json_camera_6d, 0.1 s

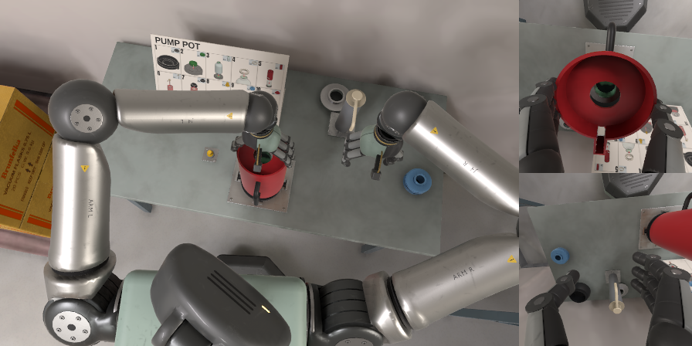R 271 -39 948, 0 30 95, -98 -18 6, 79, tips 0 -49 145, 23 48 147, 0 47 146, -23 47 147. L 8 -56 1000, 4 32 95, -98 -15 9, 126, tips 0 76 144, 23 -74 146, 0 -78 145, -23 -74 146. Base. Camera 1225, 0 -30 -95
{"right": {"position": [0.271, -0.039, 0.948], "rotation": [-0.189, 0.937, -0.294, -0.982, -0.181, 0.056], "gripper": 0.079, "thumb": [0.000, -0.049, 0.145], "index": [0.023, 0.048, 0.147], "middle": [0.000, 0.047, 0.146], "ring": [-0.023, 0.047, 0.147]}, "left": {"position": [0.008, -0.056, 1.000], "rotation": [-0.174, 0.937, -0.305, -0.984, -0.154, 0.089], "gripper": 0.126, "thumb": [0.000, 0.076, 0.144], "index": [0.023, -0.074, 0.146], "middle": [0.000, -0.078, 0.145], "ring": [-0.023, -0.074, 0.146]}, "base": [0.000, 0.000, 0.000]}

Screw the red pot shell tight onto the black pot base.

{"right": {"position": [0.271, -0.038, 0.948], "rotation": [-0.189, 0.937, -0.294, -0.982, -0.180, 0.058], "gripper": 0.078, "thumb": [0.000, -0.049, 0.145], "index": [0.023, 0.047, 0.147], "middle": [0.000, 0.048, 0.147], "ring": [-0.023, 0.048, 0.147]}, "left": {"position": [0.007, -0.057, 0.998], "rotation": [-0.173, 0.937, -0.304, -0.984, -0.153, 0.090], "gripper": 0.121, "thumb": [0.000, 0.036, 0.152], "index": [0.023, -0.055, 0.151], "middle": [0.000, -0.053, 0.153], "ring": [-0.023, -0.049, 0.152]}, "base": [0.000, 0.000, 0.000]}
